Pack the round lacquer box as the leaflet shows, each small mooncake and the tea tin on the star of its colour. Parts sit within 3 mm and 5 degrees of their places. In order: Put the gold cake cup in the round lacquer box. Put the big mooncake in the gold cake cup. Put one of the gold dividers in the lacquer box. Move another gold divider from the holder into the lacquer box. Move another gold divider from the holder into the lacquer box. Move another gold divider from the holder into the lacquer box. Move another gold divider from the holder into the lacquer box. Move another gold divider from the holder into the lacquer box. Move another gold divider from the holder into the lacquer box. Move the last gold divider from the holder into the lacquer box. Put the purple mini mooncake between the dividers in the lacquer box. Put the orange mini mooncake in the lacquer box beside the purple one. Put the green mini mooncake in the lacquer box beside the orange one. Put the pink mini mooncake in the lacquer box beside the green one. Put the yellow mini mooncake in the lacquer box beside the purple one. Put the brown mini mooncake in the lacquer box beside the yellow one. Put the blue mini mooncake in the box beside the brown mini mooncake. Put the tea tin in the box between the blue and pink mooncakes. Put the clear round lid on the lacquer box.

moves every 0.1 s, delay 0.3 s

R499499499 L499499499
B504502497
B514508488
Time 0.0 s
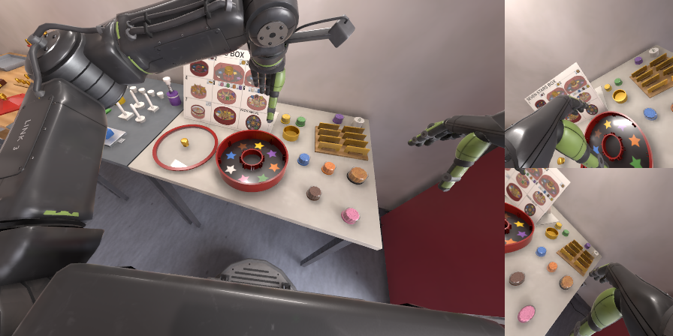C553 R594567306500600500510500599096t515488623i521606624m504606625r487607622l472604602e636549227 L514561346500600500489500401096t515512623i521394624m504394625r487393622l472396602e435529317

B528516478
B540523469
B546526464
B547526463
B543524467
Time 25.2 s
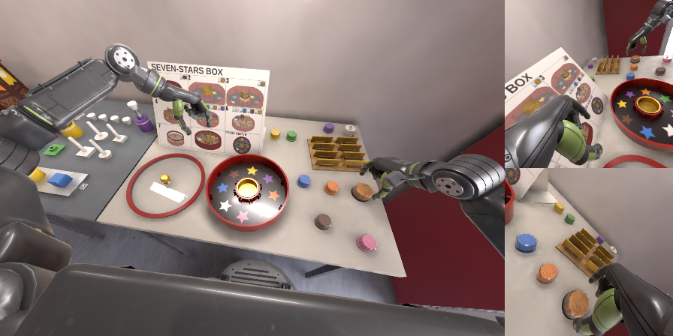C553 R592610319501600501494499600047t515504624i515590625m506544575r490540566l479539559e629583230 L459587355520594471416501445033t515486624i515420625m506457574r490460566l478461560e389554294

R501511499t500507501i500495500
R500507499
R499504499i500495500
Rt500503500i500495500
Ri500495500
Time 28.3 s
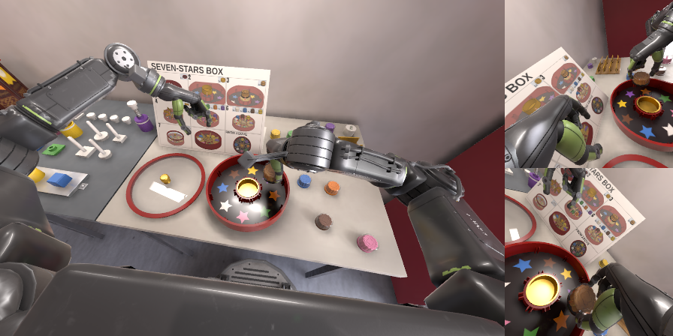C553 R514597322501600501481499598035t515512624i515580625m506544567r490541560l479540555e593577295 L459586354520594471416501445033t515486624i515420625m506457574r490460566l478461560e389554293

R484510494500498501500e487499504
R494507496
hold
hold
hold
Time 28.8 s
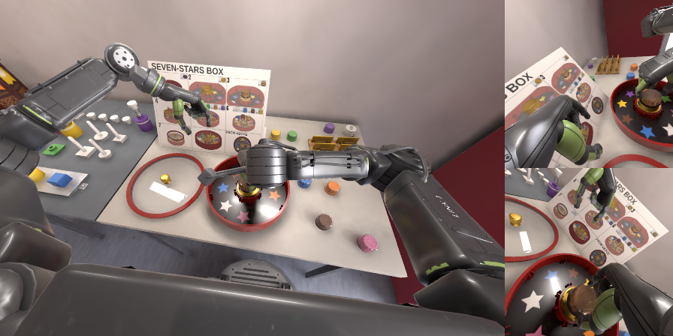C553 R498603318501600501478499597035t515512624i515580625m506544567r490541560l479540555e578572303 L460586354520594471416501445033t515486624i515420625m506457574r490460566l478461560e389554293

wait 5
R502499500499500501500
R504499501498500502500
R504501501499500502500
R503503500
R501504499
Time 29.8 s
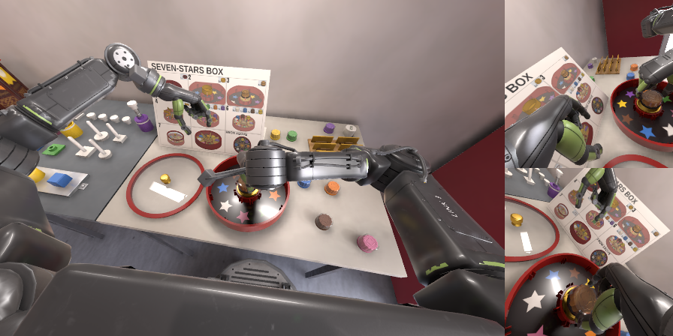C553 R498603318500600500478500597035t515512624i515580625m506544567r490541560l479540555e578572303 L459586354520594471416501445033t515486624i515420625m506457574r490460566l478461560e389554294

R500504499
R500505499
R501505499
R501504499
R501504499
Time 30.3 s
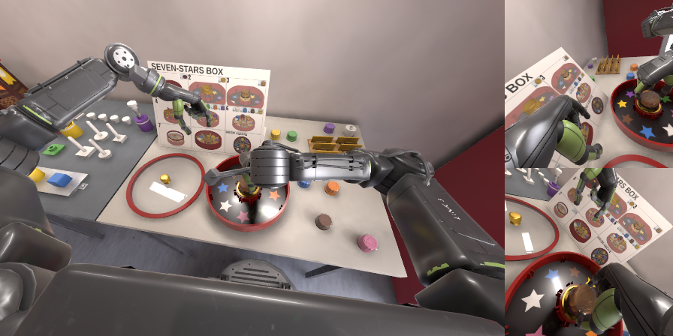C553 R499605318498600499478500597035t515512624i515580625m506544567r490541560l479540555e580574302 L459586354520594471416501445033t515486624i515420625m506457574r490460566l478461560e389554293

R501504499
R501504499
R501505498
R501505499
R501504499500499501500
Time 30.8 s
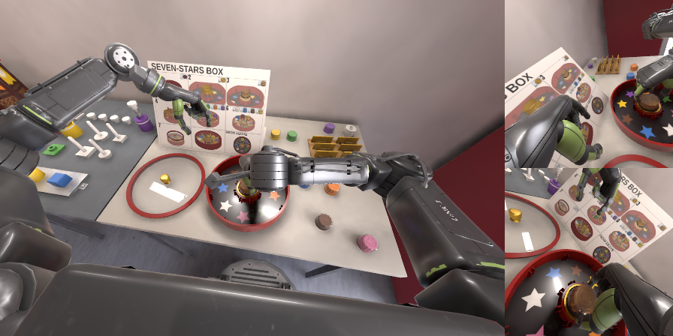C553 R499608318498600499478500597035t515512624i515580625m506544567r490541560l479540555e580576301 L459586354520594471416501445033t515486624i515420625m506457574r490460566l478461560e389554293

R501504499
R501503499500500500500
hold
hold
hold
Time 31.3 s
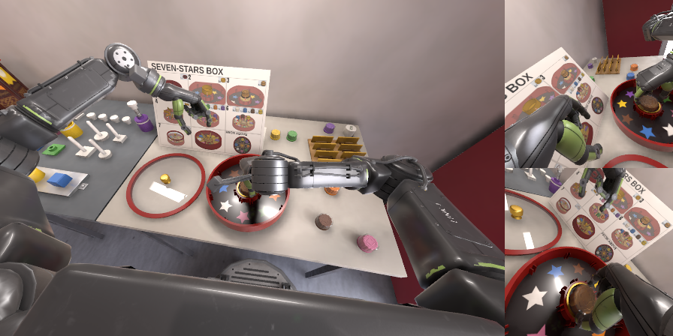C553 R499611318497600499477500597035t515512624i515580625m506544567r490541560l479540555e581577300 L459586354520594471416501445033t515486624i515420625m506457574r490460566l478461560e389554293

R501499499500499500500t500503500i501498500
Rt501500500i500499500
Rt500498500i500502500
Rt500496500i500504500
hold
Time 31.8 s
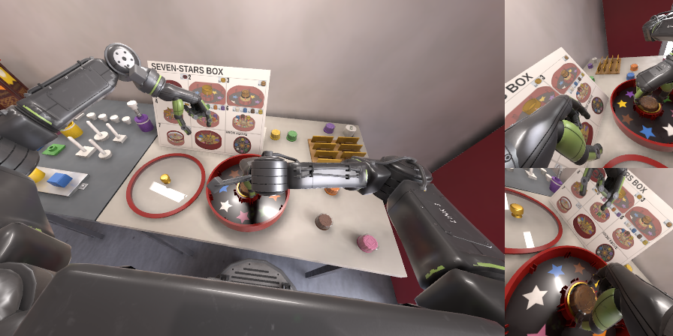C553 R499612318498600499476501597035t515512624i515580625m506544567r490541560l479540555e581578300 L459586354520594471416501445033t515486624i515420625m506457574r490460566l478461560e389554294

R501498498t500498500m500500501r500500501l500500501
R501493498i500501500m500500504r500500502l500499502
R502488500t500507500i500493500m500500507r500499506l500499505
R511485504500501500500t500513500i500487500
R523484508500503500500t500512500i500488500m500500503
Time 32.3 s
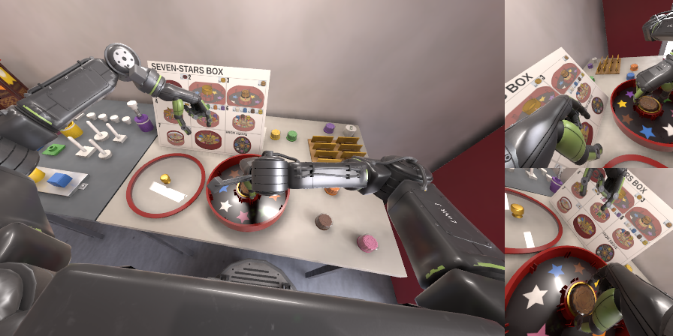C553 R499611318498600499476501597041t515508624i515584625m506544568r490541561l479540555e581578300 L459586354520594471416501445033t515486624i515420625m506457574r490460566l478461560e389554294

R537487513500504500500t500510500i500488500e532488490
R547490517500505500500t500509500i500490500e540487484
R551493518500505500500t500509500i500495500
R551495518500505499500t500499500
R551497519500506499500t500503499i500494499m500500498r500500498l500500498
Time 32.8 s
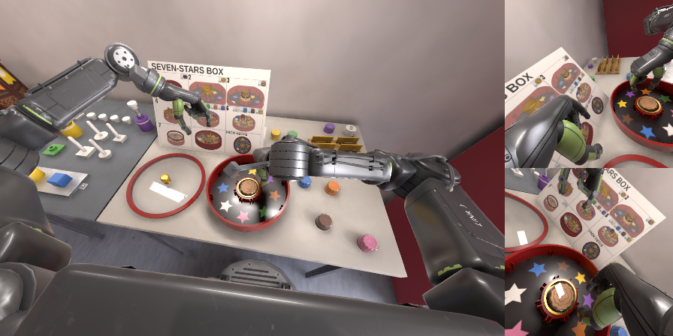C553 R511605323498600499481501598019t515522624i515569625m506544574r490540566l478539560e590573299 L459586354520594471416501445033t515486624i515420625m506457574r490460566l478461560e389554293

R551498519500506499500t500503500i500498500m500499500r499500500l501500500
R551500519500505500500t500504499i500498499m500500499r500500499
R551500519501505500500t500502500i500502500m500500501r500500501l500500501
R552502519501506499500t500502500i500497500r500501500l500500499
R551503518500506499500t500503500i500496500m500500498r500501498l500500498e520492476
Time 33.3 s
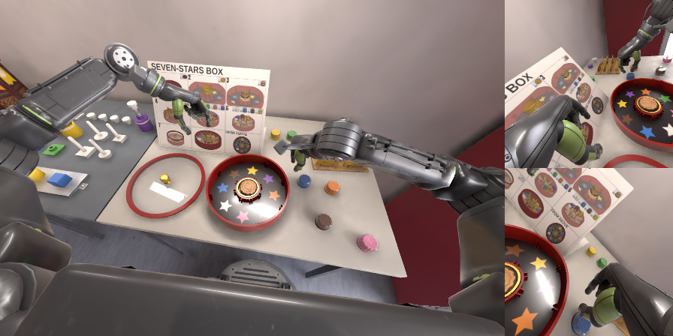C553 R538603334499600499491501600009t515529624i515562625m506543574r490540566l479539559e611569285 L459586354520594471416501445033t515486624i515420625m506457574r490460566l478461560e389554293

R546505516500505499500t500499500i500502500m500500501r500500501l501500500e515493480
R540505515501505499500t500499500i500503500m500500501r500500501l500500501e511496484
R529508511501505500500
R519509506500504500500
R509505502
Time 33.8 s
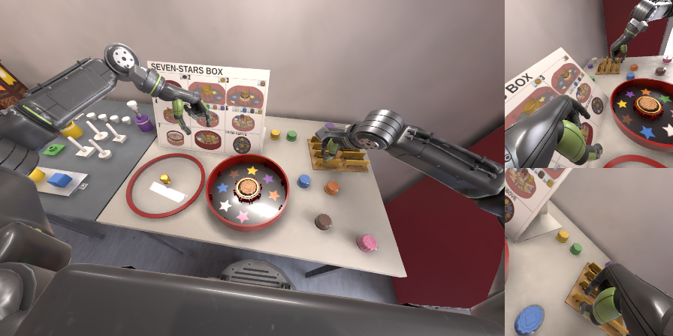C553 R564605344500600500501500600006t515531624i516561625m506543574r490540566l479539559e623566272 L459586355520594471416501445033t515486624i515420625m506457574r490460566l478461560e389554294

hold
hold
hold
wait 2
R499499499
hold
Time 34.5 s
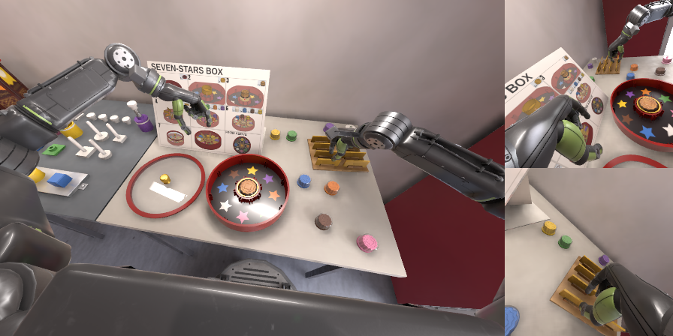C553 R571608347500600500505500600008t515530624i516563625m506543574r490541566l478539560e625566268 L459586354520594471416501445033t515486624i515420625m506457574r490460566l478461560e389554294

R499499499
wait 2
R500505499
R499512499501500500500
R499515499
R500514499t500504501i500497501
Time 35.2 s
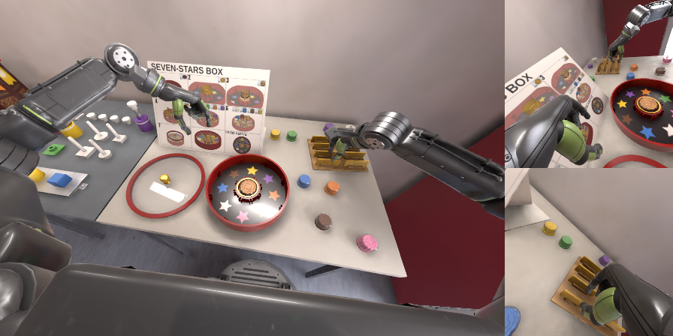C553 R571608347500600500505500600008t515530624i516563625m506543574r490541566l478539560e625566268 L459586354520594471416501445033t515486624i515420625m506457574r490460566l478461560e389554294

R500510499
R500505499t500504500i500496500
R500502499t500506500i501494500
Ri501494500
Rt500505500i501494500
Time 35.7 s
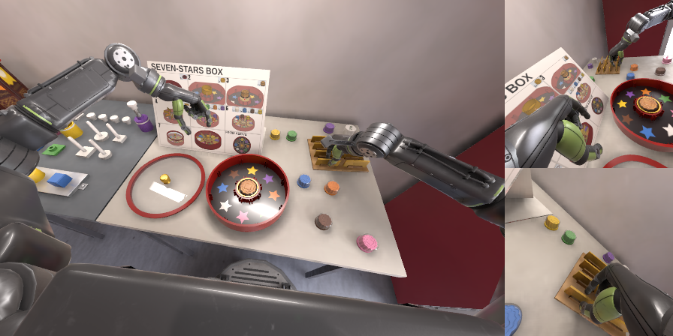C553 R571615347500600501505499600004t515533625i516561626m506543574r490541566l478539560e624569268 L459586354520594471416501445033t515486624i515420625m506457574r490460566l478461560e389554294

Rt500506500i500494500
Rt500503499i500496499
Rt501507497i501492497m500500498r500500498l501500498
Rt501509496i502492496m500500497r500500497
R501496499t501511496i501495498m500500497r500500497l501500497
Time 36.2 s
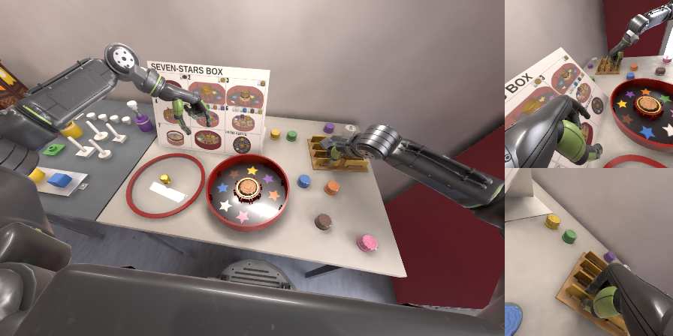C553 R571616347500600501505499600000t515538625i516555626m506543574r490541566l478539560e624569268 L459586354520594471416501445033t515486624i515420625m506457574r490460566l478461560e389554294

R500492499m500500497r500500497
R500487499t501508497i501493497m500500497r500500497l500500498
R499484499i501492497m500500497r500500497l500500498
R495478497500499500500
R488474494500497500500m500500497r500500497l500501498
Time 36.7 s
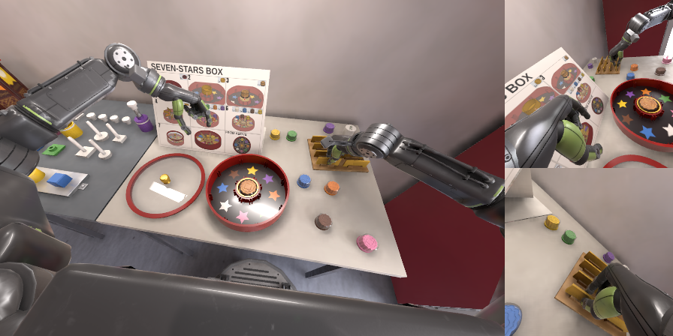C553 R571614347500600501505499600000t515539624i517554626m506544571r490540563l479539557e624569268 L459586354520594471416501445033t515486624i515420625m506457574r490460566l478461560e389554293

R475474488501496500500
R462476483501495500500m500500497r500501498l500501498e490493518
R455481480500495500500
R452487479500495500500
R452492478501495500500m500501498r499501499l500501499
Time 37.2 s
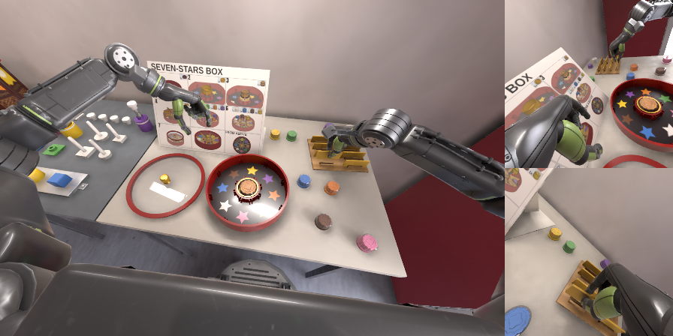C553 R565603344500600501502499600000t515539624i516554626m506544566r490540559l479540553e623566270 L459586354520594471416501445033t515486624i515420625m506457574r490460566l478461560e389554294

R452496478501495500500
R452500478500495500500e471503529
R453503478500494500500
R458506479501494501500
R464511482500495501500
